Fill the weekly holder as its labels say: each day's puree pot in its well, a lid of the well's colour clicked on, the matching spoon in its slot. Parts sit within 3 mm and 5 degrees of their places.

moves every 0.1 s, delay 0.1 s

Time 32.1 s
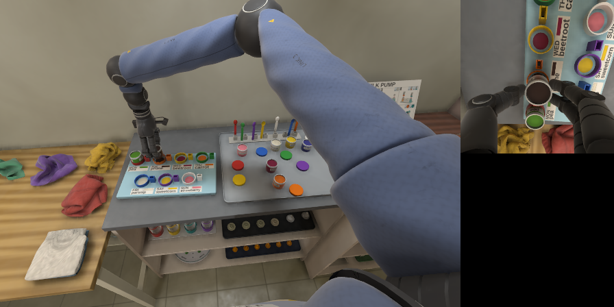C546 R418656405500600500507500400041t500468677i515531678m485532678e518534381 E485546

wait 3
R500502499
R500506500
R500507500
R500506499
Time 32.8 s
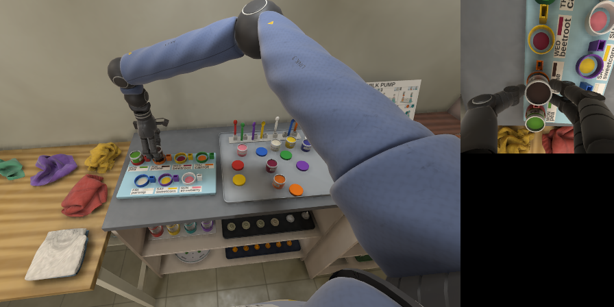C546 R418658406500600500507500400041t500468677i515531678m485532678e518535382 E485546

R500506498
R499507498
R499508499
R500508499
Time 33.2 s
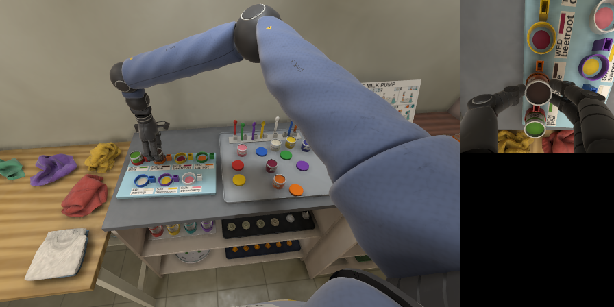C546 R418662406500600500508500400041t500468677i515531678m485532678e517538382 E485546

R500506499
R500503499
hold
hold
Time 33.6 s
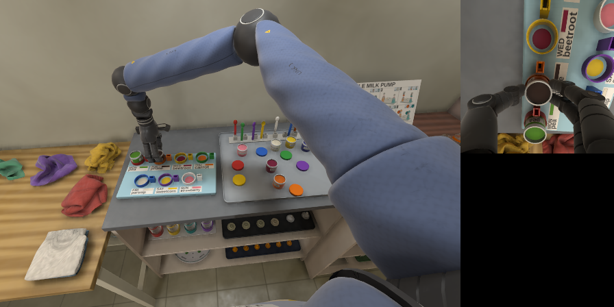C546 R418664406500600500507500400040t500468677i515531678m485532678e517539382 E485546

Rt500509498i500493499m500492499
Rt500503499i500498499m500497499
R499498499t500499500i500501500m500501500
Rt500498500i500502500m500502500
R499497498t500497500i500503500m500503500
R499494498t500496500i500504500m500504500
R500486499t500488500i500512500m500511500
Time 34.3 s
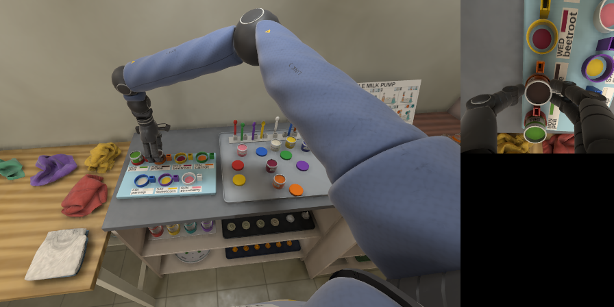C546 R418664406500600500507500400047t500465677i515534678m485535678e517539382 E485546

R502480499500501500500t500489500i500511500e502487499
R515478497500503500500
R531479496500506500500
R545485495500509500500
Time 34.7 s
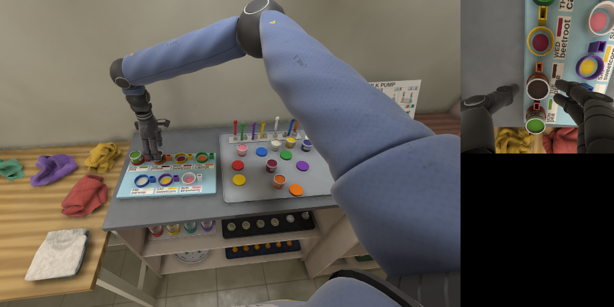C546 R421657405500600500505500400067t500454677i515544678m485544678e521534382 E485546

R551491495499509500500
R554494495499509500500
R553496494499510499500e551499504
R553497494499510499500e549496501
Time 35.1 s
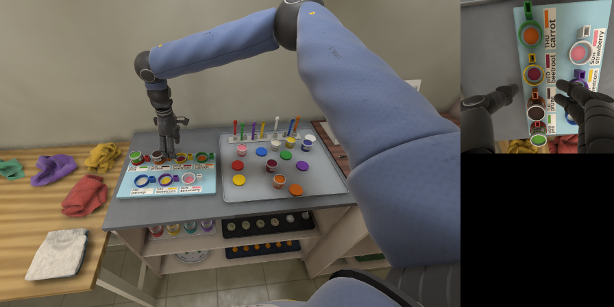C546 R442653404499600500492500400069t500454677i515545678m485545678e543531386 E485546

R554497494499509499500e551500500
R555498494500509499500e553502498
R555499494500510499500e551503496
R554500494499510499500e552502493
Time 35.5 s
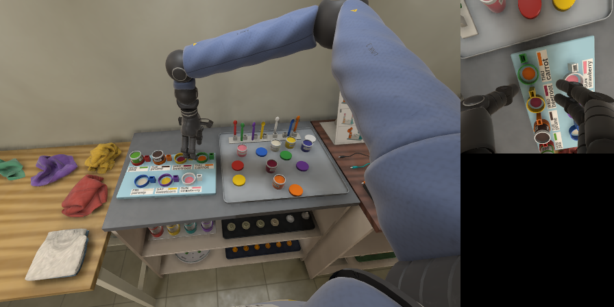C546 R466652402499600501478501403069t500454677i515545678m485545678e567530386 E485546

R554498495499509500500e551503491
R555499494499509500500e552504489
R555498494500510499500e550503487
R554500494500510499500e551502484
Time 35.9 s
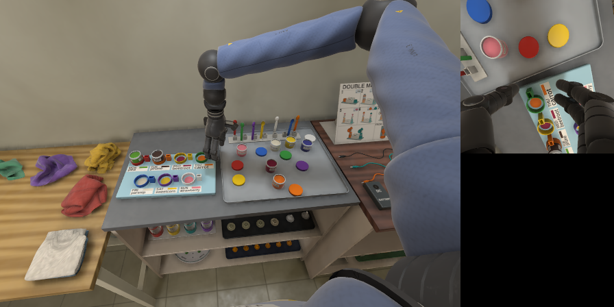C546 R489652400499600500464500407069t500454677i515545678m485545678e590531382 E485546

R553499495500509500500
R554499494499509499500
R555501494499510499500
R553502495500510499500e546505477
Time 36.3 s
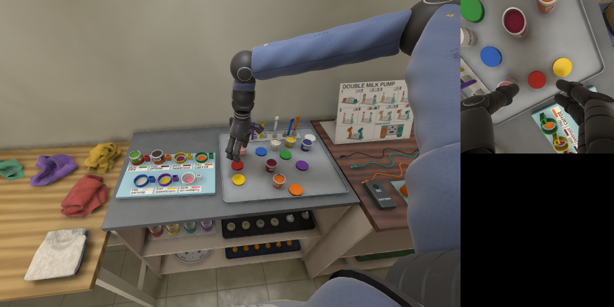C546 R513652398499600500451500413069t500454677i515545678m485545678e612531374 E485546

R551503495500509499500e544505476
R545504495500508499500e540508477
R539507495500507499500e534508479
R530508496500505499500
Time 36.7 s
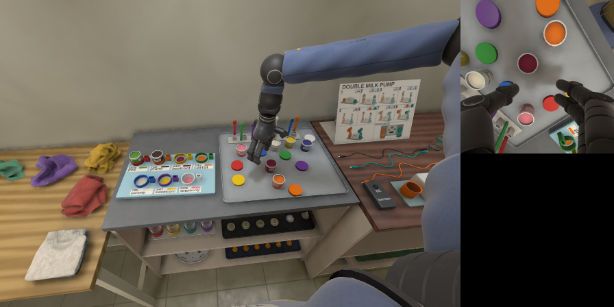C546 R535655397500600500439500421069t500454677i515545678m485545678e631534364 E485546

R522509497500503500500
R513508498500502500500
R506507498
hold
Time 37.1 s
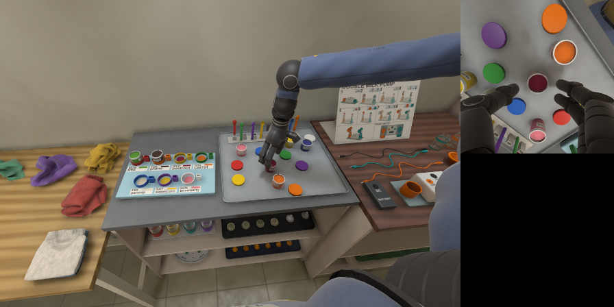C546 R545659396499600500435500424069t500454677i515545678m485545678e640537358 E485546

hold
R499498499
hold
hold
hold
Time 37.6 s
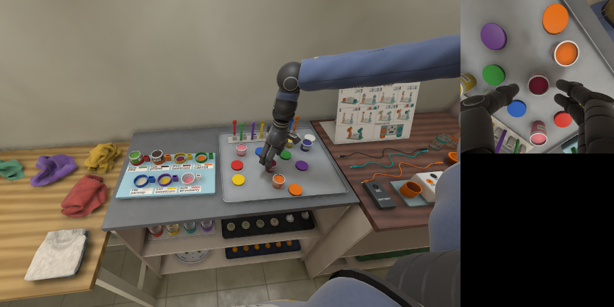C546 R546660396500600500435500424069t500454677i515545678m485545678e640538358 E485546

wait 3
R499506498t500504500i500496500m500496500
R498513498t500505500i500495500m500495500
R499517498t500505500i500495500m500495500
R499516498t500505500i500495500m500495500
